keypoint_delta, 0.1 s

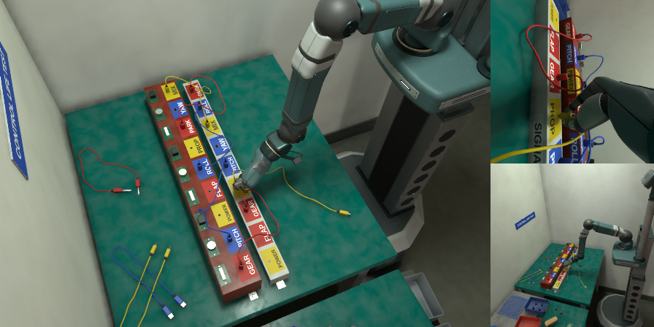R -23 1161 695, -57 81 13, -42 -16 -89, 1, tips 11 32 124, 17 52 126, 6 45 63. Base. Camera 1226, 0 83 55, 100 0 0

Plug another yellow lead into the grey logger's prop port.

R488494503520514492521514502t505512497i502486495m500500501 B500500500
